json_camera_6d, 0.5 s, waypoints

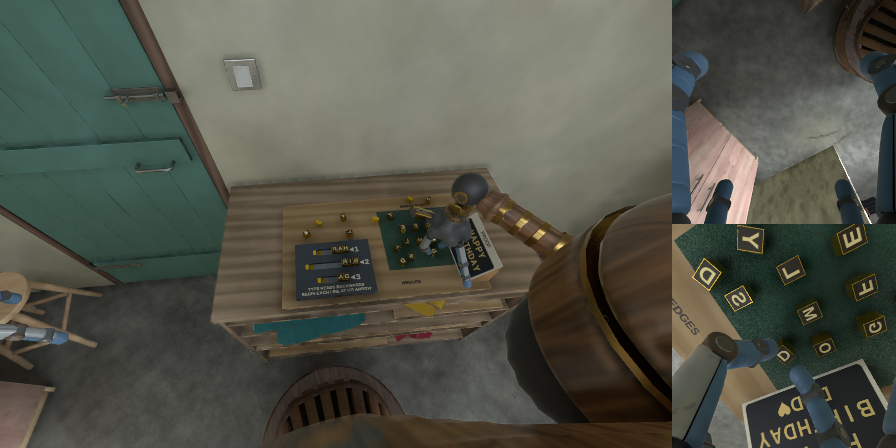R 326 77 910, 0 57 82, 91 -34 23, 27, tips 0 -23 179, 146 0 157, 0 23 179, -146 0 157. L -625 237 501, 0 57 82, 96 -23 16, 195, tips 0 110 179, 110 0 179, 0 -110 179, -110 0 179. Base. Head -16 55. Camera 847, 0 -57 -82
{"right": {"position": [0.326, 0.077, 0.910], "rotation": [-0.412, -0.747, 0.521, 0.911, -0.339, 0.235], "gripper": 0.027, "thumb": [0.000, -0.023, 0.179], "index": [0.146, 0.000, 0.157], "middle": [0.000, 0.023, 0.179], "ring": [-0.146, 0.000, 0.157]}, "left": {"position": [-0.625, 0.237, 0.501], "rotation": [-0.279, -0.786, 0.551, 0.960, -0.229, 0.159], "gripper": 0.195, "thumb": [0.000, 0.110, 0.179], "index": [0.110, 0.000, 0.179], "middle": [0.000, -0.110, 0.179], "ring": [-0.110, 0.000, 0.179]}, "base": [0.000, 0.000, 0.000], "head": [-0.282, 0.960]}

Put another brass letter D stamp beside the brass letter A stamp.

{"right": {"position": [0.328, 0.088, 0.924], "rotation": [-0.419, -0.744, 0.520, 0.908, -0.342, 0.241], "gripper": 0.004, "thumb": [0.000, -0.016, 0.178], "index": [0.145, 0.000, 0.159], "middle": [0.000, 0.018, 0.177], "ring": [-0.146, 0.000, 0.158]}, "left": {"position": [-0.625, 0.237, 0.502], "rotation": [-0.278, -0.786, 0.552, 0.960, -0.227, 0.161], "gripper": 0.195, "thumb": [0.000, 0.110, 0.179], "index": [0.110, 0.000, 0.179], "middle": [0.000, -0.110, 0.179], "ring": [-0.110, 0.000, 0.179]}, "base": [0.000, 0.000, 0.000], "head": [-0.280, 0.959]}
